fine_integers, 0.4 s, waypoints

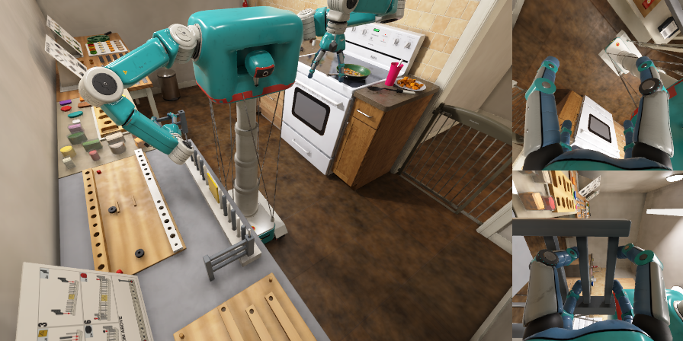R 49 -405 235, -100 -2 0, -2 71 70, 64, tips 0 -39 123, 39 0 123, 0 38 123, -40 0 123. L 330 151 446, 0 0 -100, 0 -100 0, 126, tips 0 73 123, 73 0 123, 0 -73 123, -73 0 123. Base. Camera 943 -499 764, -62 37 -69, 50 87 3
4928,-40460,23494,6285,-14777,-5922,6357,0,-3878,12266,3893,0,12259,0,3820,12274,-3956,0,12285,32968,15059,44561,-31407,-26,20,12610,0,7268,12314,7279,0,12309,0,-7279,12309,-7279,0,12309,0,0,0

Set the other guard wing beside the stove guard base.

4939,-40600,22591,6287,-14777,-5925,4896,0,-1688,11593,692,-250,11159,-200,720,11174,-657,-300,11086,32966,15077,44560,-31408,-27,2,12610,0,7273,12311,7279,0,12308,0,-7278,12309,-7280,0,12308,0,0,-1
